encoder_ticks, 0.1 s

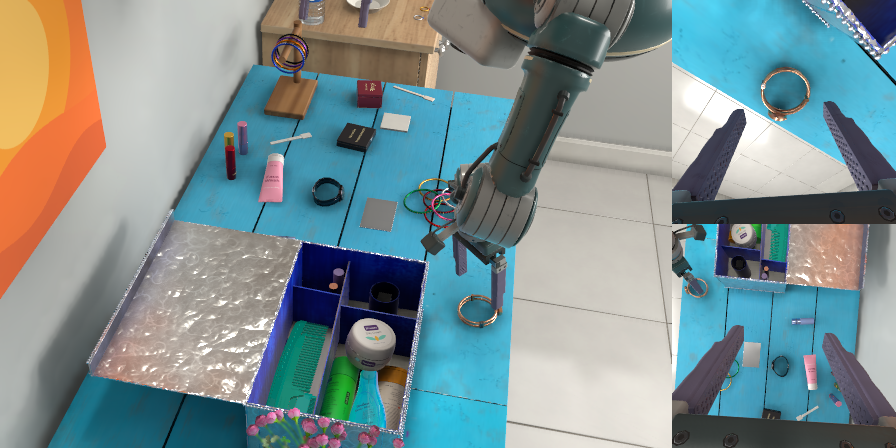R joints 67 38 -55 105 -92 92 -29, 344 -74 441, 1 41 -91, 100 0 1, 80. L joints 15 31 -93 96 25 -59 -54, 61 79 80, -14 -13 -98, 70 -72 0, 79. Torso joints 760. Camera 134 1084 1041, 12 -75 -65, -98 -19 4
2810,2478,1426,3237,1006,3098,1719,80,2217,2398,990,3143,2330,1379,1431,79,760

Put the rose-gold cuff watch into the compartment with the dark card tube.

2810,2478,1426,3237,1006,3097,1718,80,2207,2375,988,3082,2328,1417,1421,79,760
